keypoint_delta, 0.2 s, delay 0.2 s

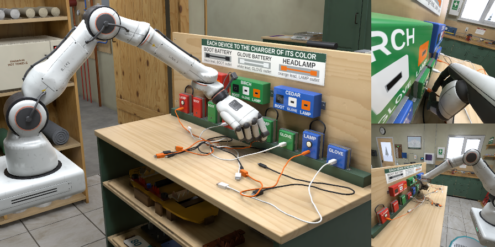R 239 529 1465, 34 92 20, 57 -3 -82, 0, tips 27 60 155, 25 84 157, 9 64 89, -14 61 79, -31 59 72. Base. Camera 570, -1 30 95, 100 2 0

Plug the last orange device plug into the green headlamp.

R503491503500499503504499494t504531478i506471482m500500500r500500500l500500500
